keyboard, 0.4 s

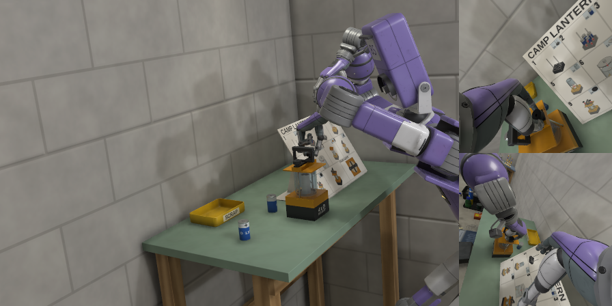R 340 292 1888, 0 100 0, -95 0 -32, 96, tips 15 -12 123, 21 106 124, 4 106 125, -13 107 122. L 223 442 1746, -8 99 -15, 87 -1 -50, 9, tips 15 -30 124, 15 -65 125, 6 -44 69, -10 -40 60. Base. Camera 643, -2 23 97, 99 11 0

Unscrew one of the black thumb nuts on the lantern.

L> a1 q33 x9 thumb -1 4 2 index -1 -6 2 middle 0 0 -3 ring 0 -1 -2
